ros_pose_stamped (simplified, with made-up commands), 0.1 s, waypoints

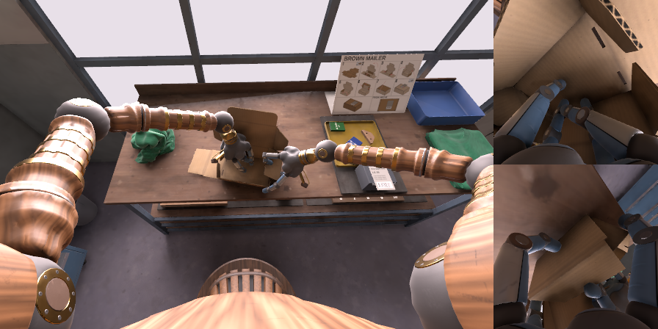R 593 -121 59, 19 66 -72, 13 71 69, 65, tips 0 -50 172, 110 0 176, 0 34 132, -108 -8 178. L 647 -1 31, -2 -25 -97, 11 96 -25, 0, tips 0 -28 160, 36 -6 189, -1 -37 190, -31 -2 189. Base. Head -2 59. Camera 102 -4 907, 52 -2 -86, -3 -100 0
right_pose: {position: {x: 0.5931, y: -0.1208, z: 0.0585}, orientation: {x: 0.096, y: 0.923, z: 0.366, w: 0.065}}
right_gripper: {position: 0.0649}
right_thumb: {thumb_x: 0.0000, thumb_y: -0.0504, thumb_z: 0.1720}
right_index: {index_x: 0.1101, index_y: 0.0003, index_z: 0.1764}
right_middle: {middle_x: 0.0000, middle_y: 0.0341, middle_z: 0.1316}
right_ring: {ring_x: -0.1077, ring_y: -0.0085, ring_z: 0.1779}
left_pose: {position: {x: 0.6469, y: -0.0010, z: 0.0305}, orientation: {x: -0.055, y: -0.991, z: 0.126, w: 0.004}}
left_gripper: {position: 0.0000}
left_thumb: {thumb_x: 0.0000, thumb_y: -0.0280, thumb_z: 0.1602}
left_index: {index_x: 0.0356, index_y: -0.0061, index_z: 0.1895}
left_middle: {middle_x: -0.0009, middle_y: -0.0367, middle_z: 0.1904}
left_ring: {ring_x: -0.0307, ring_y: -0.0024, ring_z: 0.1891}
base: {forward: 0.0000, left: 0.0000, turn_left: 0.000}
head: {pan: -0.031, tilt: 1.023}

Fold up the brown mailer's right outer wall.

right_pose: {position: {x: 0.5973, y: -0.1205, z: 0.0597}, orientation: {x: 0.099, y: 0.922, z: 0.369, w: 0.058}}
right_gripper: {position: 0.0621}
right_thumb: {thumb_x: 0.0000, thumb_y: -0.0483, thumb_z: 0.1719}
right_index: {index_x: 0.1087, index_y: 0.0017, index_z: 0.1768}
right_middle: {middle_x: -0.0001, middle_y: 0.0332, middle_z: 0.1316}
right_ring: {ring_x: -0.1079, ring_y: -0.0092, ring_z: 0.1779}
left_pose: {position: {x: 0.6426, y: -0.0006, z: 0.0156}, orientation: {x: -0.058, y: -0.991, z: 0.124, w: 0.008}}
left_thumb: {thumb_x: 0.0000, thumb_y: -0.0297, thumb_z: 0.1588}
left_index: {index_x: 0.0563, index_y: 0.0050, index_z: 0.1927}
left_middle: {middle_x: -0.0009, middle_y: -0.0338, middle_z: 0.1899}
left_ring: {ring_x: -0.0457, ring_y: -0.0033, ring_z: 0.1920}
base: {forward: 0.0000, left: 0.0001, turn_left: 0.001}
